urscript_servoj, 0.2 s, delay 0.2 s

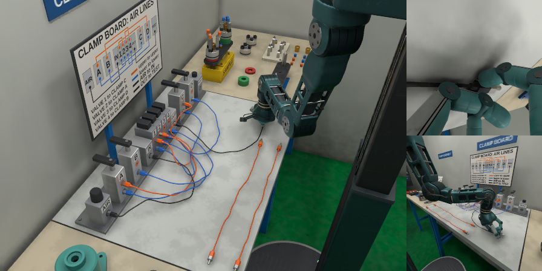R joints 53 8 86 3 -99 25, 302 -348 -3, 12 -56 -82, 16 -80 57, 24, tips 0 30 104, 13 7 136, -14 8 135. Torso joints 792. Base. Camera 29 923 973, 31 -71 -64, -92 -40 0
servoj([0.9293, 0.1345, 1.5086, 0.0444, -1.7224, 0.4431])
rq_move(214)
set_thumb([0.000, 0.030, 0.104])
set_index([0.013, 0.007, 0.136])
set_middle([-0.014, 0.008, 0.135])
set_torso([0.792])
set_base([0.000, 0.000, 0.0000])

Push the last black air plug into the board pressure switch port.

servoj([0.9269, 0.1353, 1.5241, 0.0393, -1.7402, 0.4371])
rq_move(239)
set_thumb([0.000, 0.030, 0.106])
set_index([0.003, 0.002, 0.128])
set_middle([-0.005, 0.003, 0.129])
set_base([0.000, 0.000, 0.0003])
